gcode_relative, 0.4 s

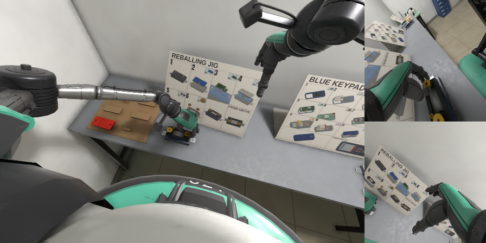R 420 -101 391, 0 0 -100, 100 0 0, 96, tips 15 -12 123, 21 106 124, 4 106 125, -13 107 122, -28 104 102. L 381 77 56, 1 1 -100, -2 100 1, 16, tips 15 -32 124, 24 -64 125, 6 -62 125, -10 -43 56, -22 -42 51. Base. Camera 68 17 664, 51 13 -85, 25 -97 0

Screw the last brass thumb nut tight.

T2 G91 G1 X1.9 Y-1.0 Z1.3 A-0.3 B0.1 C-43.6 S0.9
T2 M100 (thumb) 0.1 1.1 0.0
T2 M100 (index) 0.1 -1.1 0.1
